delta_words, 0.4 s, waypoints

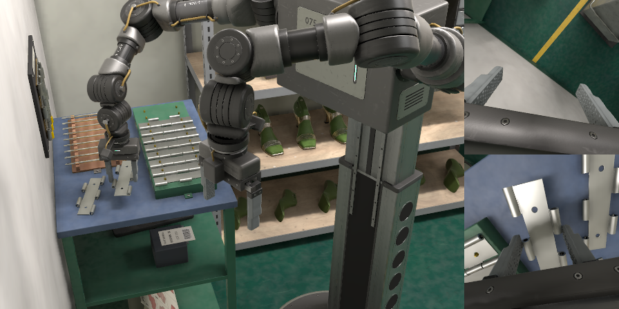R -340 1045 1523, 0 100 0, -100 0 -1, 60. L -18 691 908, 0 100 0, 66 0 -75, 110. Base. Camera 1105, -1 54 84, 100 2 0

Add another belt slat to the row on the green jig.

R right 17 up 15 away 112 cw 21 close 6 L right 1 up 1 away 1 tipaway 0 B500500500
